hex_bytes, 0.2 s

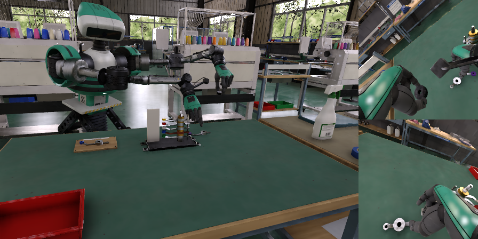R 113 355 1049, 30 96 2, 7 0 -100, 25, tips 15 19 125, 15 74 125, 6 44 74, -10 40 66, -22 39 60. L 217 224 1152, 0 100 0, -34 0 94, 15, tips 16 -26 124, 15 -67 125, 7 -45 63, -10 -43 56, -22 -42 51. Base. Camera 428, 1 31 95, 100 -3 0

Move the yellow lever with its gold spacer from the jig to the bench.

8A38105E6800800800BC1800800800800800800800800800800800800800800800800800800800800800FFE7EC8057F9800800800800800800800800800800800800800800800
